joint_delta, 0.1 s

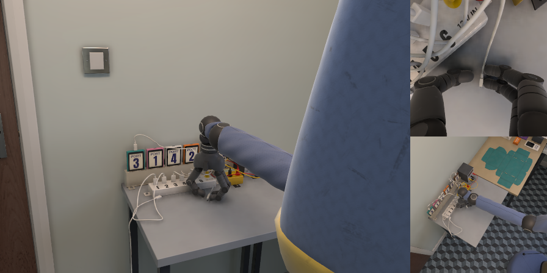R joints 24 7 13 70 6 -95 129, 832 -455 3, 0 0 -100, -87 -49 0, 18, tips 0 -21 158, 15 20 160, -15 20 160. Torso joints 936. Base. Camera 48 349 602, 67 -67 -31, -70 -72 4

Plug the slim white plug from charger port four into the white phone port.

R504500497498502499501501i500500500m500500500 B500500500
